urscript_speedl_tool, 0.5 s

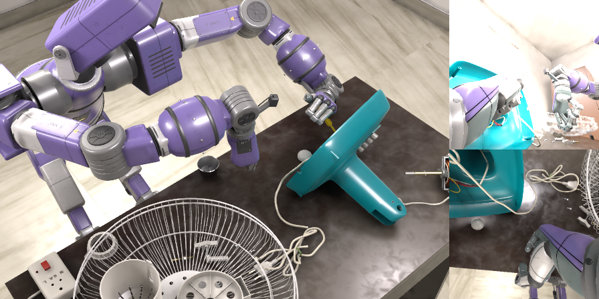R 18 1051 990, -11 67 73, 17 74 -65, 16, tips 17 25 106, 17 68 107, 6 44 74, -10 40 66. L 164 1035 1042, -59 21 -78, -33 82 47, 0, tips 54 -100 78, 23 -46 56, 5 -44 52, -13 -42 47. Camera 1143, -2 73 68, 100 3 0

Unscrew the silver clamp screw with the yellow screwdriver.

speedl(in_tool([0.000, 0.000, 0.000, 0.00, 0.00, 0.00]), a=5) # right
rq_move(214) # right
set_thumb([0.000, 0.000, 0.000]) # right
set_index([0.000, 0.000, 0.000]) # right
set_middle([0.000, 0.000, 0.000]) # right
set_ring([0.000, 0.000, 0.000]) # right
speedl(in_tool([0.001, 0.051, 0.002, -0.35, -0.01, 0.29]), a=5) # left
rq_move(255) # left
set_thumb([0.000, 0.000, 0.000]) # left
set_index([0.000, 0.000, 0.000]) # left
set_middle([0.000, 0.000, 0.000]) # left
set_ring([0.000, 0.000, 0.000]) # left
